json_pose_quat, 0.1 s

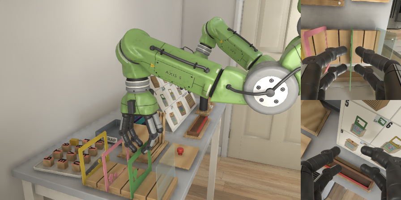R 450 -235 180, 37 21 -91, 49 -87 0, 34, tips 18 -25 147, 18 25 147, -18 25 147, -18 -25 147. L 443 200 118, -7 0 -100, -100 0 7, 13, tips 19 15 146, 18 -14 147, -18 -14 147, -18 14 147. Base. Camera 189 748 427, 37 -88 -29, -92 -39 1
{"right": {"position": [0.450, -0.235, 0.180], "rotation": [0.056, -0.944, -0.247, -0.210], "gripper": 0.034, "thumb": [0.018, -0.025, 0.147], "index": [0.018, 0.025, 0.147], "middle": [-0.018, 0.025, 0.147], "ring": [-0.018, -0.025, 0.147]}, "left": {"position": [0.443, 0.200, 0.118], "rotation": [0.024, 0.708, -0.705, -0.027], "gripper": 0.013, "thumb": [0.019, 0.015, 0.146], "index": [0.018, -0.014, 0.147], "middle": [-0.018, -0.014, 0.147], "ring": [-0.018, 0.014, 0.147]}, "base": [0.000, 0.000, 0.000]}

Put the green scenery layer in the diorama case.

{"right": {"thumb": [0.018, -0.025, 0.146]}, "left": {"rotation": [0.023, 0.709, -0.705, -0.027], "gripper": 0.012, "thumb": [0.019, 0.014, 0.146], "index": [0.018, -0.013, 0.147], "middle": [-0.018, -0.013, 0.147], "ring": [-0.018, 0.012, 0.147]}}
